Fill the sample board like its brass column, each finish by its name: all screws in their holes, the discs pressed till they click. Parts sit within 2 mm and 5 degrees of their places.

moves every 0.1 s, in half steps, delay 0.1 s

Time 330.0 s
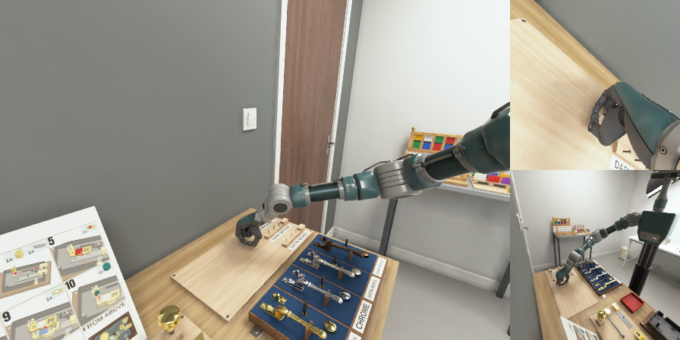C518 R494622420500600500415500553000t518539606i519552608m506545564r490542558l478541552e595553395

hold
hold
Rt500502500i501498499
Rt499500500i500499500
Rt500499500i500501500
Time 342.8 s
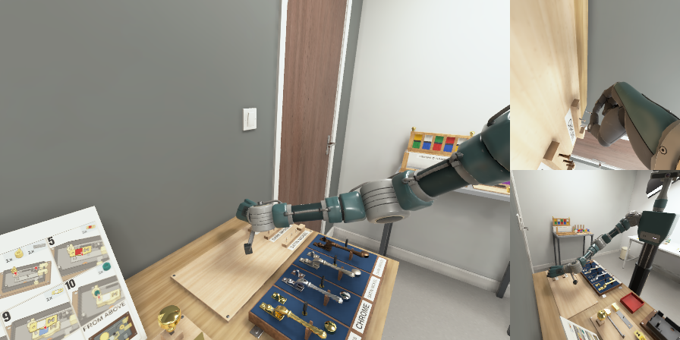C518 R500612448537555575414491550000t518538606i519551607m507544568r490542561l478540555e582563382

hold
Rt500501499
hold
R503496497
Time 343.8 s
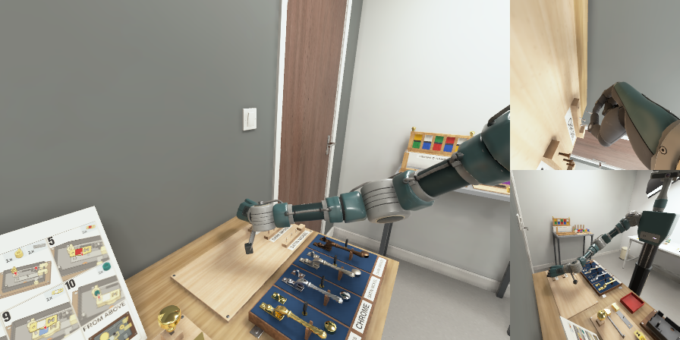C518 R500612448537555575414491550000t518538606i519552607m507544568r490542561l478540555e582563382

R499510493
R499510493
R499508493
R499506496
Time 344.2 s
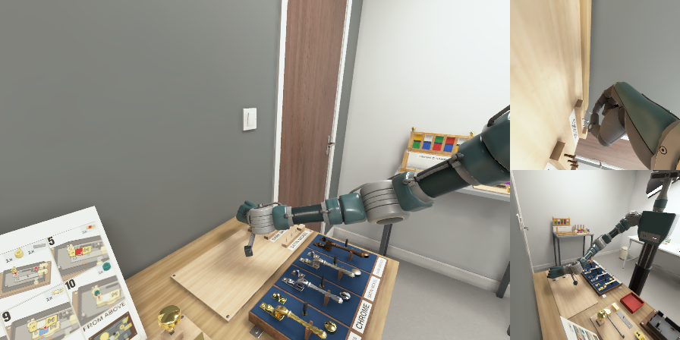C518 R500614447537555575414491550000t518538606i519552607m507544568r490542561l478540555e581564381

R499506496
R499504496
R501504494
R502502496
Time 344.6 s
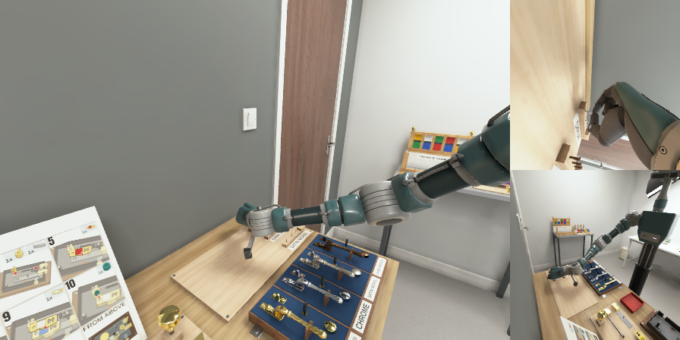C518 R500615446537555575414491550000t518538606i519552607m507544568r490542561l478540555e580564381

R502502496
hold
hold
hold
R500500497
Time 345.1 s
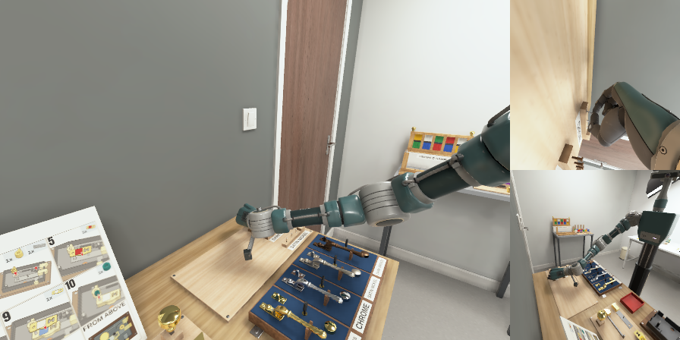C518 R500616446537555575414491550000t518538606i519552607m507544568r490542561l478540555e580564380

R499500496
R499500493
R499500493
R499500493
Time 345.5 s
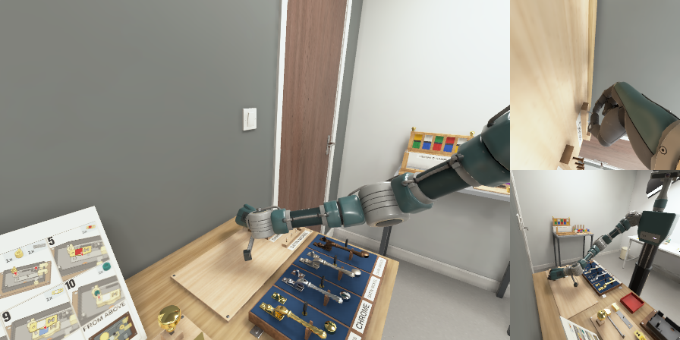C518 R499616446537555575414491550000t518538606i519552607m507544568r490542561l478540555e580565380

hold
R499500496t500501500i500499500
Rt500499500i500501500
R502498496t500498500i500502500
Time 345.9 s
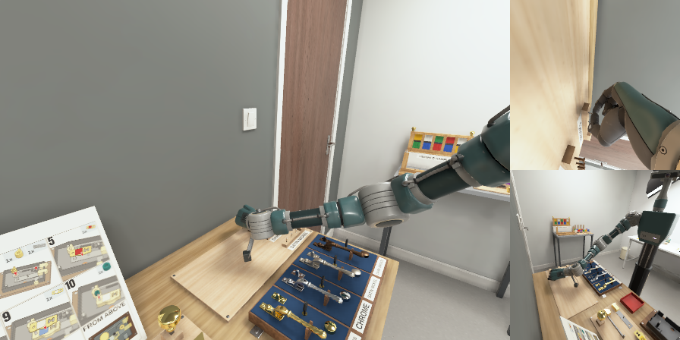C518 R499617445537555575414491550000t518538606i519552608m507544568r490542561l478540555e580565380

Rt500497500i500503500
Rt500493501i499509500m500500502r500500502l500500502
Rt500495500r500498503
Rt500498500m500500502r500498503
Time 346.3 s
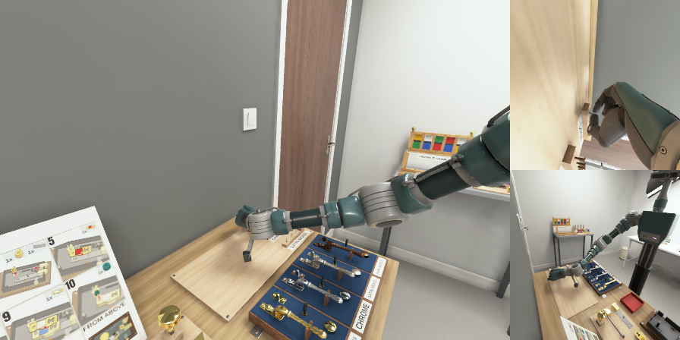C518 R499617445537555575414491550003t518533606i519558608m507544569r490541562l478540556e580565380

Rm500500504r500499503l500500501
R500498497l500500501
hold
Rr500500501l501499502
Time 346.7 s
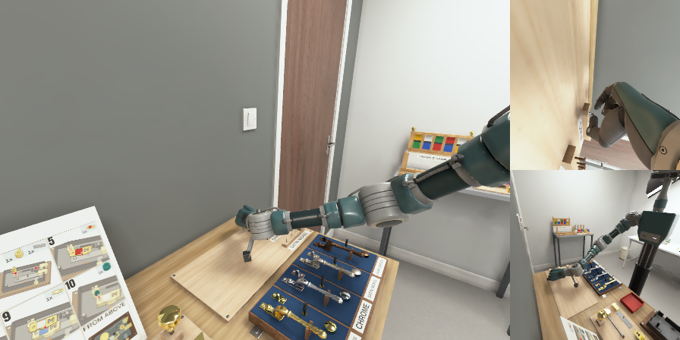C518 R499617445537555575414491550005t518533606i518561608m507544573r490540565l478540558e580565380

hold
hold
R497492490e497494505
R495484484
R495468484
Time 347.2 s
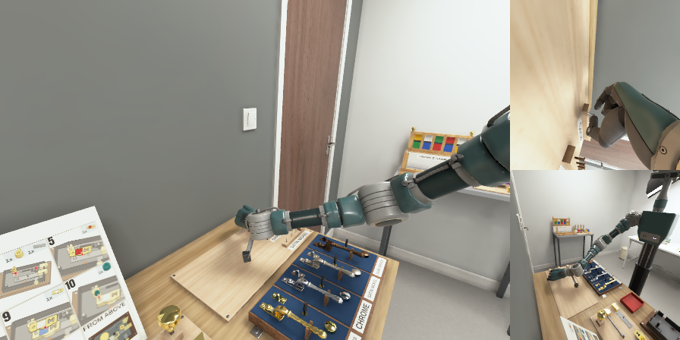C518 R498615444537555575414491550005t518533606i518561608m507544574r490540566l479539560e580564380

R498458488
R499458493
R499468496
R500482497
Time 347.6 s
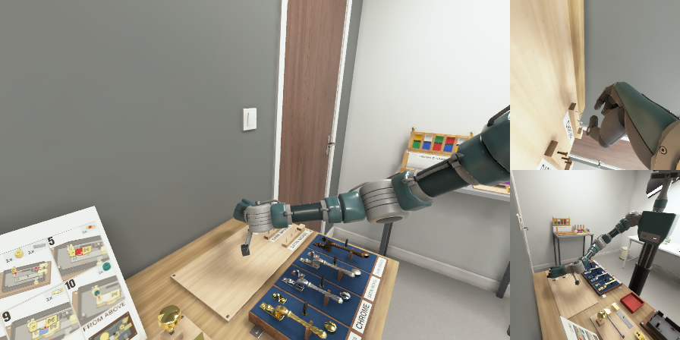C518 R498608442537555575414491550005t518533606i518561608m507544574r490540566l479539560e581563382

R500492497
hold
hold
Re497492505
Re495480517
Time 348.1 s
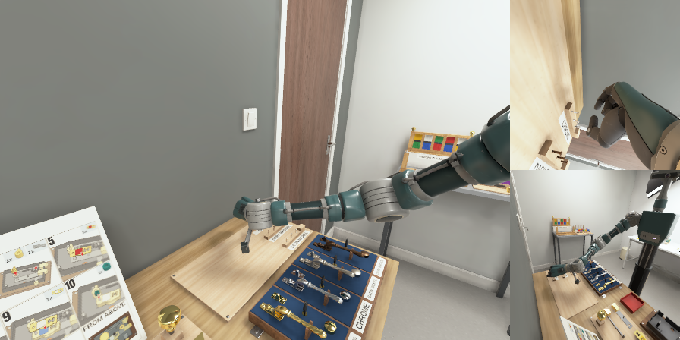C518 R498607442537555575414491550005t518533606i518561608m507544574r490540566l479539560e581563383

Re493472523
Re492468525
Re491468523
Re490470519
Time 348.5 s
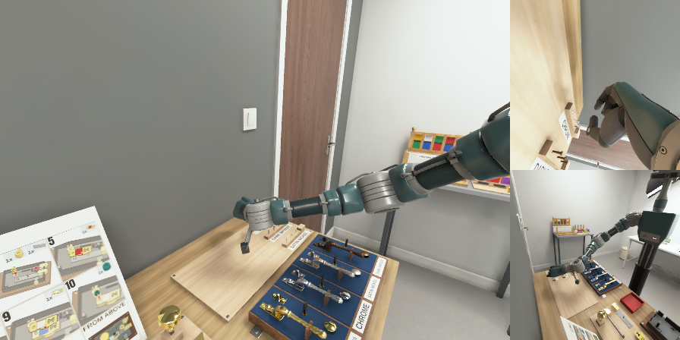C518 R498607443537555575414491550005t518533606i518561608m507544574r490540566l479539560e580556388

hold
hold
hold
hold
R502482499494500502500t500499500i500501500
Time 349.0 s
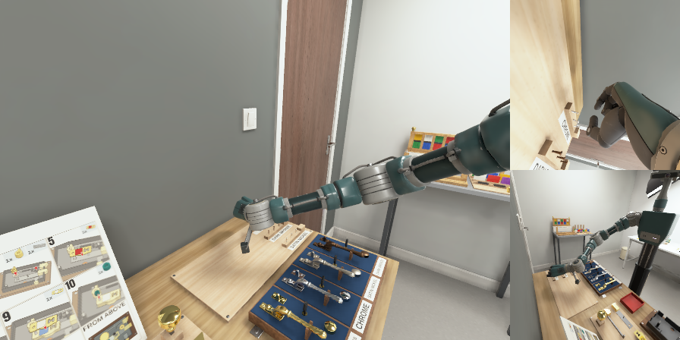C518 R498607443537555575414491550005t518533606i518561608m507544574r490540566l479539560e580554389

R502466499488500507500
R504466502479502512500
R505480503469504515500
R504490505466504518500e519482520
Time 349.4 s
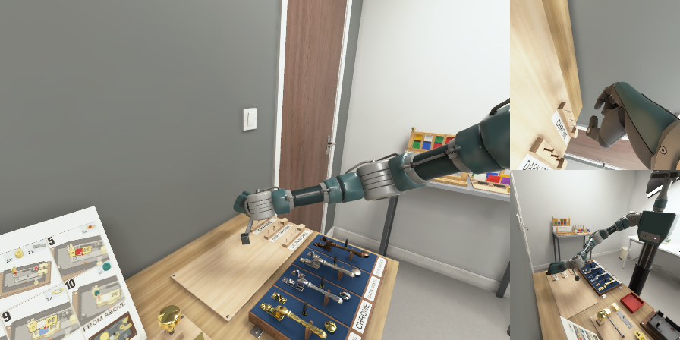C518 R498602443534565567415491552006t518532606i518562608m507544574r490540566l479539560e584552393

R503494503466504518500
R504494505466504518500
R507494505464504519500
R507494505464504519500
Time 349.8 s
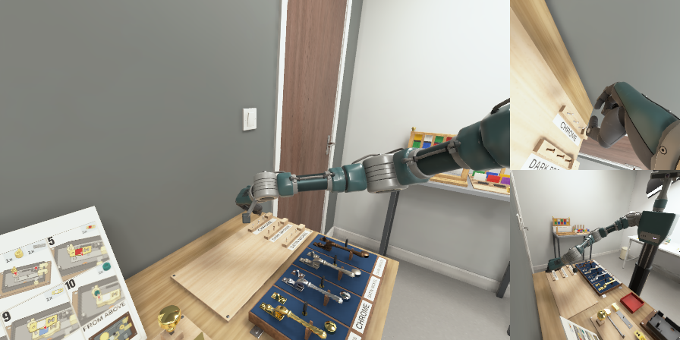C518 R498602443526584547417494556006t518532606i518562608m507544574r490540566l479539560e589549397

R507494505465502521500
R504498505465502521500
R507506505467504519500
R505522503466504518500
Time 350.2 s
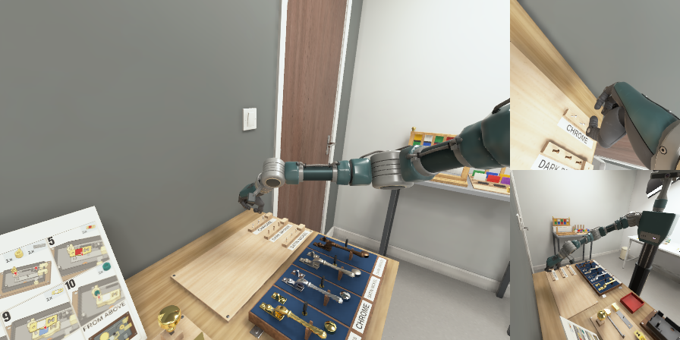C518 R499602444513596523419497559006t518532606i518562608m507544574r490540566l479539560e593548399

R505536503470502517500
R504544502480502514500
R502544499491502508500
R500526497
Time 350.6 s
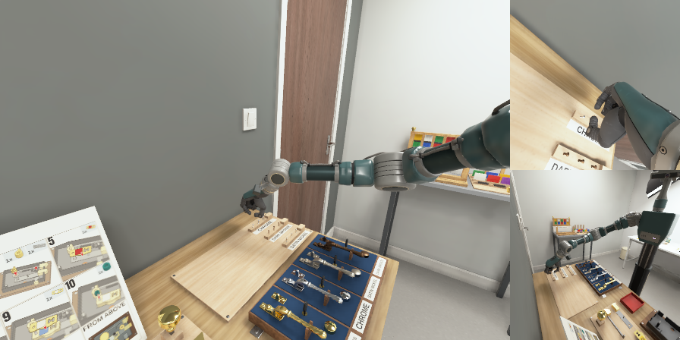C518 R499611445503600505421499561006t518532606i518562608m507544574r490540566l479539560e594550397

R502508496500500500500
hold
hold
R500508497
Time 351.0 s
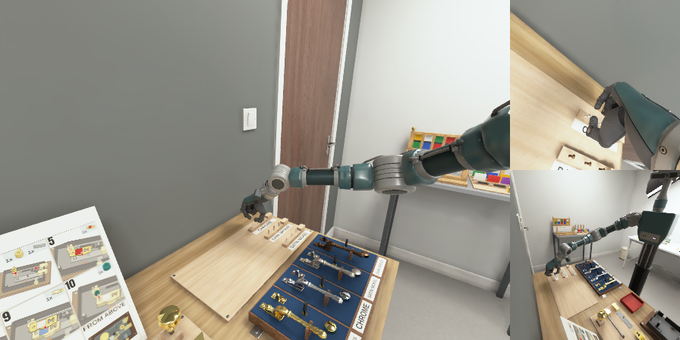C518 R499613444502600504421499561006t518532606i518562608m507544574r490540566l479539560e594551397

R500518497
R502520496
R502516496
R500508497
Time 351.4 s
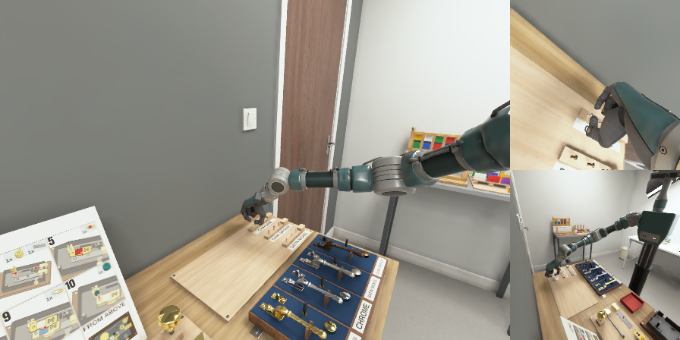C518 R499616445503600504421500561006t518532606i518562608m507544574r490540566l479539560e593552396

R500502497
hold
Rt500502500i500497500
Rt500504500i500495500
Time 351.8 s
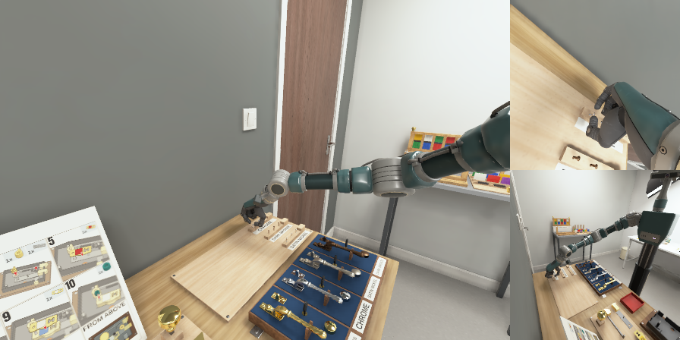C518 R499617445502600504421499561006t518532606i518562608m507544574r490540566l479539560e592552395

hold
Rt500503500i501495500
Ri501495500
Rt500502500i501495500
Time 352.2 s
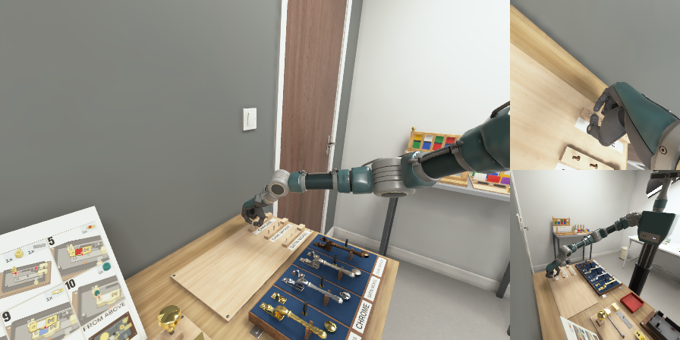C518 R499617445502600504421499561000t518536606i519555608m507544574r490540566l479539560e592552395

Ri500496500
Rt500498500i499500500
Rt500500499i500498499m499500499r500501499l500500499
Rm500500497r500500498l500500497
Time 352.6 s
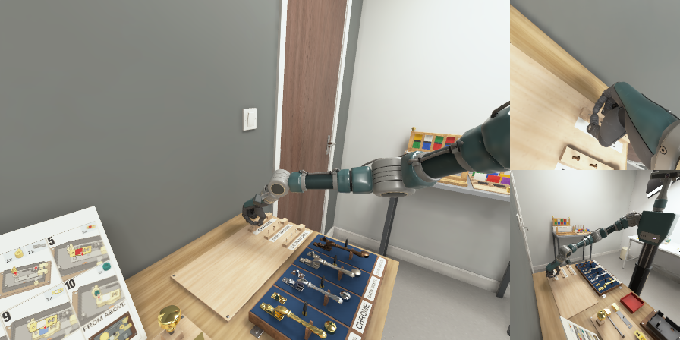C518 R499617445502600504421499561000t518536606i519553608m507544573r490540566l479539559e592552396

Rt500502500i500497499r500500497
R502490496t500502500m500500497r500500497
R502486496m500500497l500501498
R500488497t500503499r500501498
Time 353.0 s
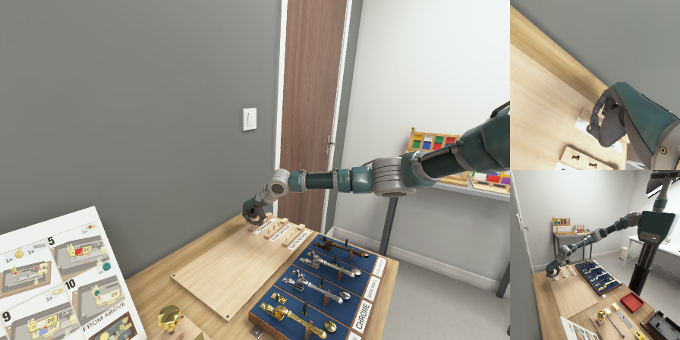C518 R499616445502600504421499561000t517536606i519551607m507544570r490540562l479540556e593552396

hold
Ri500498499
R502498496
R502496496
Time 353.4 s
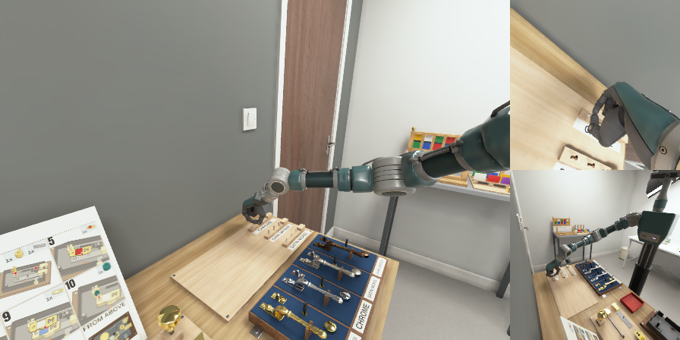C518 R499616445502600504421499561000t517537606i519551608m507544568r490541561l478540555e593552396

R502484496
R502468496
R507452486500502500500e515482516
R514444473500506500500
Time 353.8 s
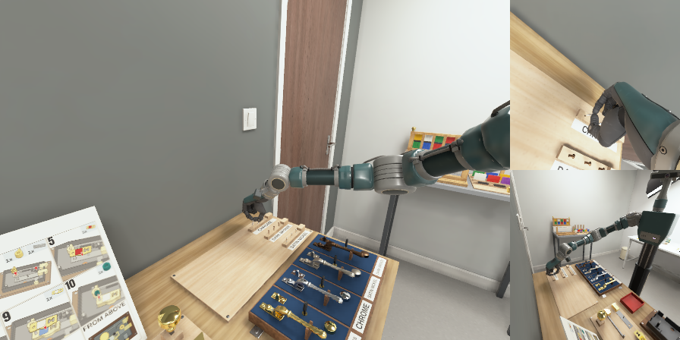C518 R499610444502600504421499561000t517537606i519551608m507544568r490541561l478540555e595550398

R528450449500512500500
R539462427500518500500
R546478411499522498500
R548490404499524498500
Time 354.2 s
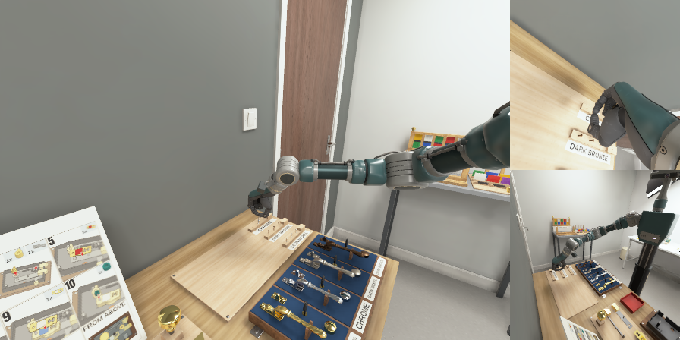C518 R507602430503600504429499570000t517537606i519551608m507544568r490541561l478540555e606549399

R548498401499524498500
R548502401500524500500
R550502403502524499500
R550500403500524497500e518516488
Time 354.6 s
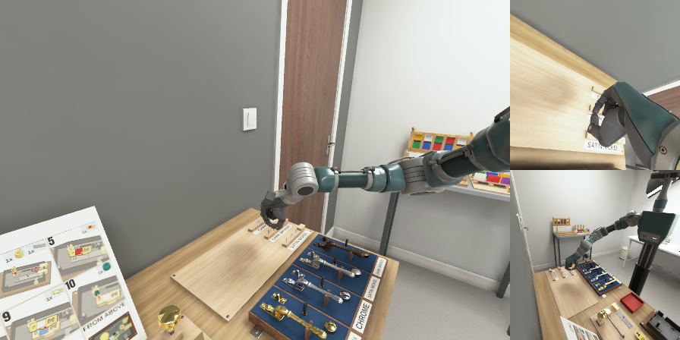C518 R517602410503600504442499582000t517537606i519551608m507544568r490541561l478540555e613553397

R548500401499524498500e511518486
R548502401499524498500t501504498i500499500
R550502403499524498500
R548502404499524498500
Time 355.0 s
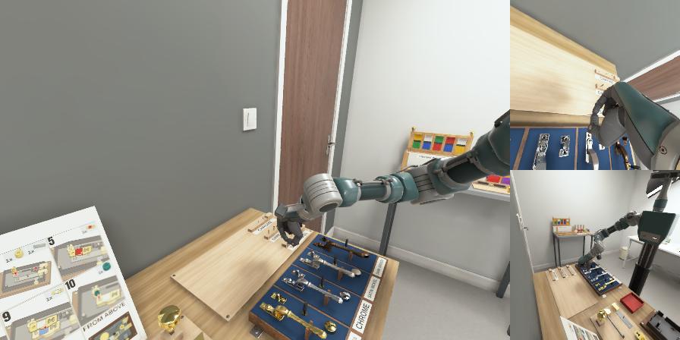C518 R527602390504600503457499590000t518537606i519552608m507544568r490541561l478540555e615558393

R543504413499522498500
R536510427499518498500
R523522453500510497500
R511532476500504497500e501512489
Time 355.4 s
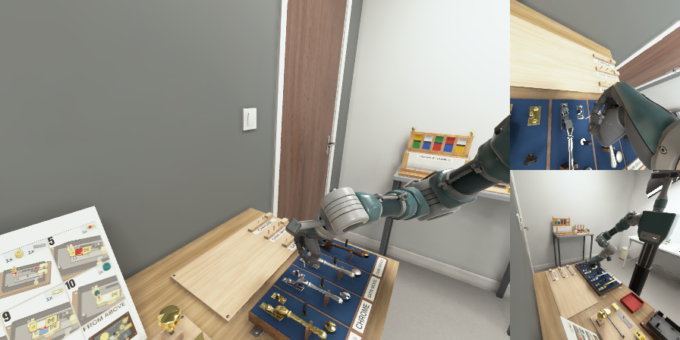C518 R534604376504600502469499595000t518538606i519552609m507544568r490541561l478540555e615565387

R502524490e502502499
hold
R500500497
hold
R502500499
R497504513507500502500
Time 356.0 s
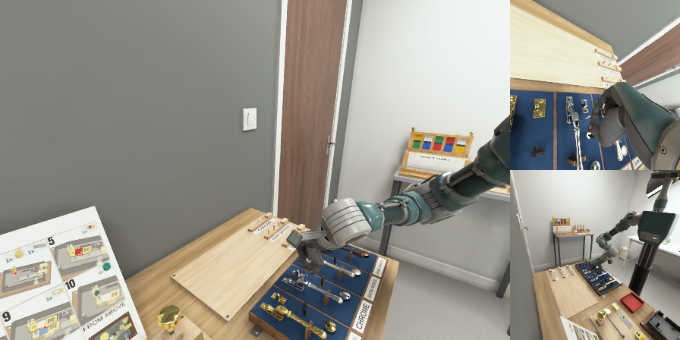C518 R535607375505600502469500595000t518538606i519552609m507544568r490541561l478540555e615566386

R495508525513500503500
R494512528514500501500
R496516524513500503500
R499514511508500501500
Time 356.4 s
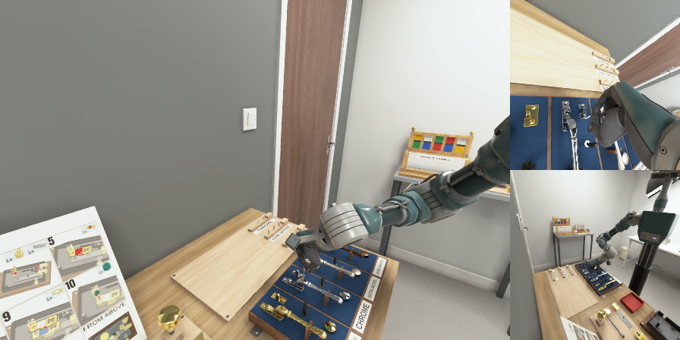C518 R534609380504599510469492595000t518538606i519552609m507544568r490541561l478540555e615565387

R501512502
R500510497
R500510497
R500512497
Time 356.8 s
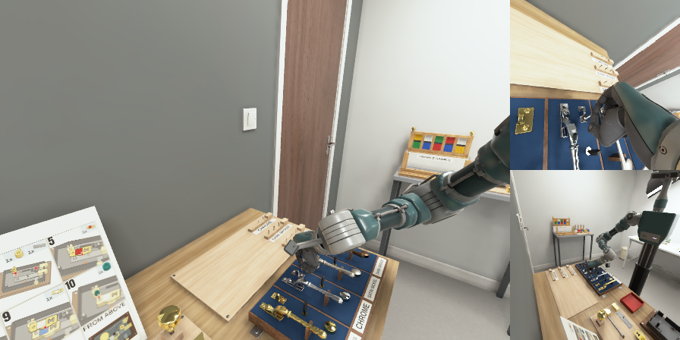C518 R533612381504599512469490595000t518538606i519552609m507544568r490541561l478540555e615566386

R500512497
R502512496
R500510497t500501499
Rt500501500i500499500
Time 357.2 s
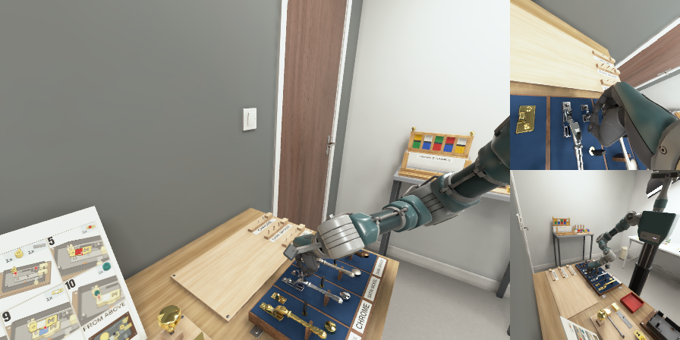C518 R533615381504599512469490595000t518538606i519552609m507544568r490541561l478540555e615566385

Rt500499500i500501500
Rt500498500i500502500
Rt500497500i500503500
Rt500495501i499508500m500500502r500500502l500500501
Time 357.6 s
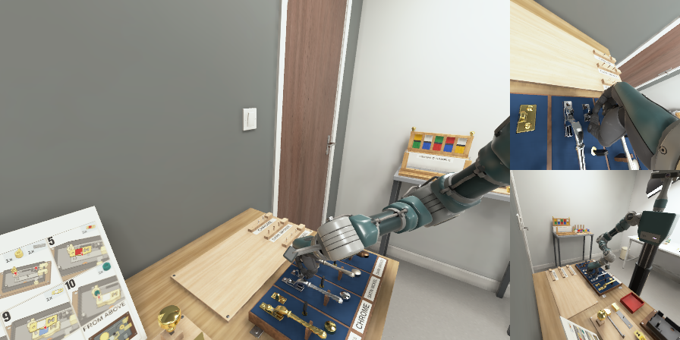C518 R533615381504599512469490595000t518537606i519553609m507544568r490541561l478540555e615566385

Rt500497500m500499503l500499502
Rt500499500i499504499m500499504r500499503l501499503
Rt500501500r500500502
Rm500500502r500500502l500500502
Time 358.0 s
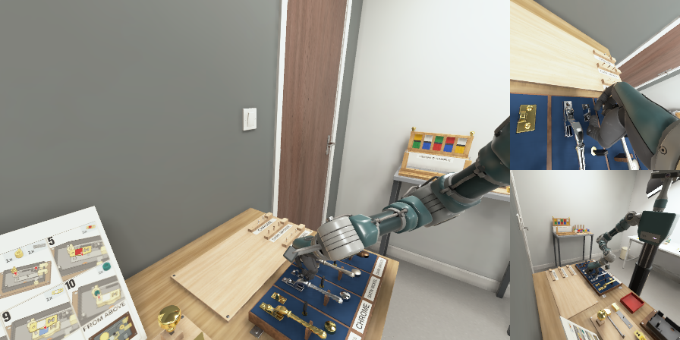C518 R533615382504599512469490595003t518534606i518560608m507543573r491541565l479539558e615566385

Rm499501502r500500502
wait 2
R502484496t500497500i500502500
R502466499
R495450509500498500500
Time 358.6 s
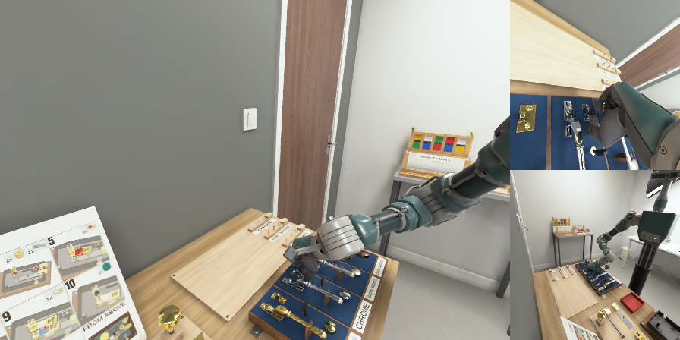C518 R534613381504599512469490595005t518533606i518561608m506544574r491540566l478539559e615566386

R489446524500494500500e498470530
R479454551497486500500
R470468574497480500500
R464482589497478500500
